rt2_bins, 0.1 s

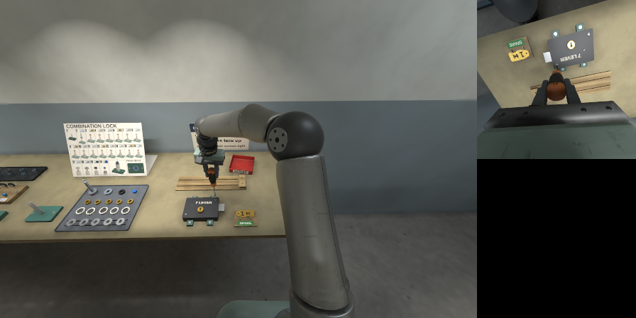R 542 268 211, -3 -1 -100, 11 99 -1, 31. Camera 16 151 750, 76 1 -65, 1 -100 0

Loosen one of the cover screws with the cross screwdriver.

0 128 129 128 128 128 173 202
